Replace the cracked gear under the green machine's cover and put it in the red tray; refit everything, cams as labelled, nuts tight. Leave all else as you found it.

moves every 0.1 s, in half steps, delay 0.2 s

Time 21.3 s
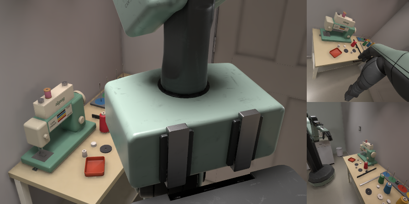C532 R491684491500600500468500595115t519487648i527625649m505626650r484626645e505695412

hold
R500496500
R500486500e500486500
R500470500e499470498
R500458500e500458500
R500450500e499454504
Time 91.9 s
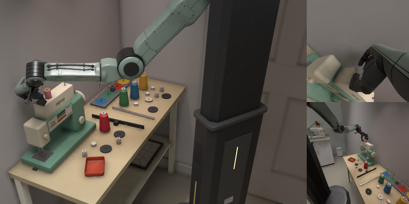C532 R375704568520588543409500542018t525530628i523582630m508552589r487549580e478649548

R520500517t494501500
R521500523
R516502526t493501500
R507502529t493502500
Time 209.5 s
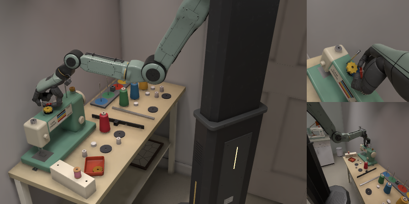C532 R384717578495600500400495500010t522535629i524576631m508552589r487548580e502665567

Rt500501501i500502501m500500502r500500501
hold
hold
hold
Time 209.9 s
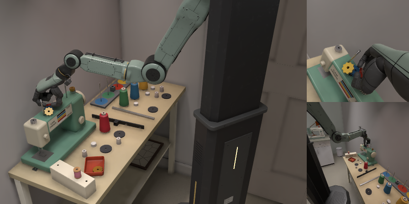C532 R384717578495600500400495500008t522537629i524575630m508552589r487548579e502665567

hold
R500486500
R500470500t500498500i499502500
R500460500t500494500i499506500
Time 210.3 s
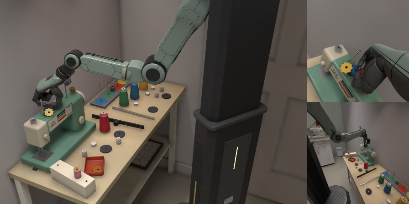C532 R384717578495600500400495500008t522537629i524575630m508552590r486548580e502665567

R500454500t500491502i499509500
R500448500t500489502i499510500
R501446502t500491500i499508500
R505456511499512498500i499505500
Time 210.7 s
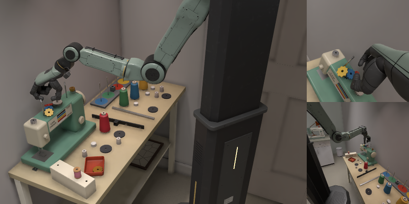C532 R384708578494600500400494500018t522530630i523582631m508552590r486548580e502665567

R511468524499524498500
R515484535499536498500
R518496545499546496500
R518500547499548496500
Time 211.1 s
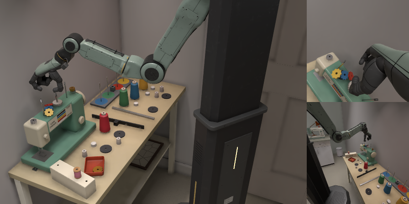C532 R386699582495600500401495513028t522523629i522589631m508552590r486548580e501665568

R516500547501548496500
R518502547501550496500
R518500547499550498500
R519500549499550498500
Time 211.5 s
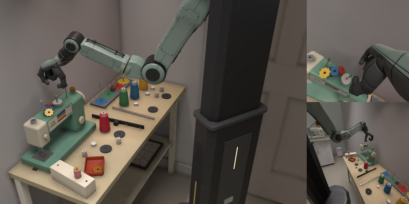C532 R390699592498600500412498548028t522523629i522589631m508552590r486548580e502665567

R516500547501546496500
R511500528501528496500
hold
hold
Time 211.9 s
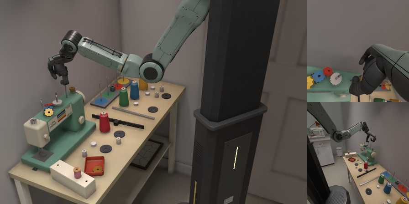C532 R394698602499600499434500575028t522523629i522589631m508552590r486548580e500664568

hold
R495504483486492496500
R488508468472484492500
R485508463467480489500
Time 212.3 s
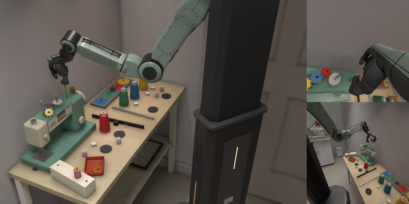C532 R394699602501600498435502576028t522523629i522589631m508552590r486548580e499664568

R484508461466480489500
R486506460466480489500
R486506460466480489500
R487510464466480491500
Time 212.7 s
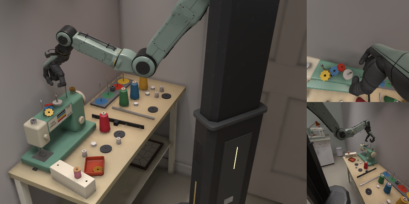C532 R391701592511596475426525562028t522523629i522589631m508552590r486548580e493660571

R486514469468482491500
R485524479479488494500
R486532489
R488536495
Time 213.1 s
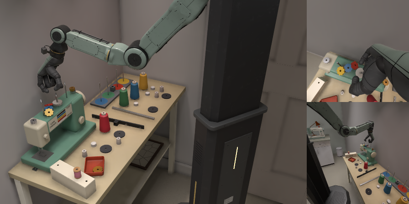C532 R389702584522587457421542545028t522523629i522589631m508552590r486548580e485653576

R489536499
R489536503
R489534503
R494522502
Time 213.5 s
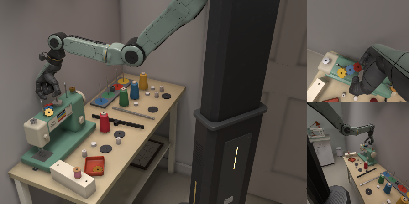C532 R386711583524586454420544541028t522523629i522589631m508552590r486548580e482651577

hold
hold
hold
R496506501502500499500
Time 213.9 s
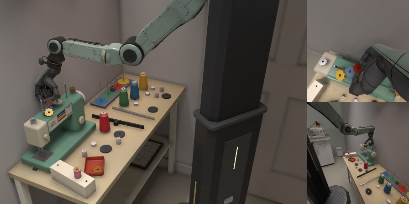C532 R385715583523586454420544542028t522523629i522589631m508552590r486548580e481650577

R492512502503502497500
R492512502
R494512502502502499500
R499512502
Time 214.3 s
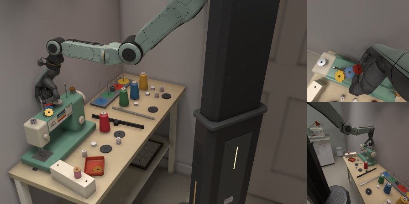C532 R384716584524586455421544543028t522523629i522589631m508552590r486548580e479649577

R501512502
R500512500
R500510500
R500510500
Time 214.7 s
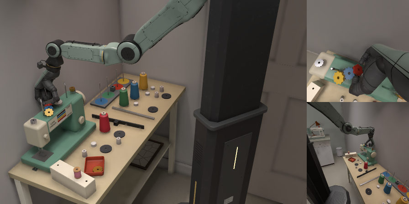C532 R383719584524586456422544544028t522523629i522589631m508552590r486548580e478648578

R502510499
hold
hold
hold
